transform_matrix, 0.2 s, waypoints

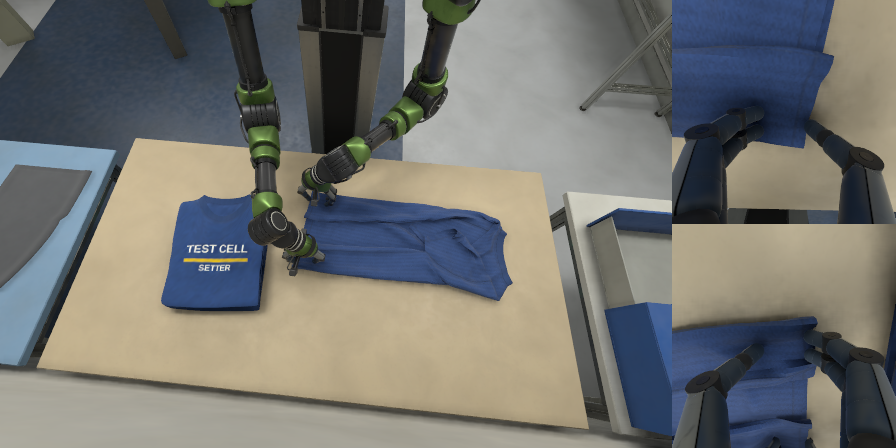R 505 -37 21, 0 0 -100, -3 -100 0, 44, tips 0 -31 146, 12 30 147, -12 30 147. L 296 -26 20, 0 0 -100, -3 -100 0, 44, tips 0 31 145, 12 -30 147, -12 -30 146. Base. Camera 770 87 942, -39 -4 -92, -13 99 1
right matrix: 0.999 -0.033 0.002 0.505 -0.033 -0.999 -0.001 -0.037 0.002 0.001 -1.000 0.021; gripper: 0.044; thumb: 0.000 -0.031 0.146; index: 0.012 0.030 0.147; middle: -0.012 0.030 0.147
left matrix: 1.000 -0.028 0.002 0.296 -0.028 -1.000 0.002 -0.026 0.002 -0.002 -1.000 0.020; gripper: 0.044; thumb: 0.000 0.031 0.145; index: 0.012 -0.030 0.147; middle: -0.012 -0.030 0.146
base: 0.000 0.000 0.000

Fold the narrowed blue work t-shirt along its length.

right matrix: 0.999 -0.040 0.001 0.505 -0.040 -0.999 -0.001 -0.036 0.001 0.001 -1.000 0.018
left matrix: 1.000 -0.029 0.003 0.295 -0.029 -1.000 0.003 -0.024 0.003 -0.003 -1.000 0.017
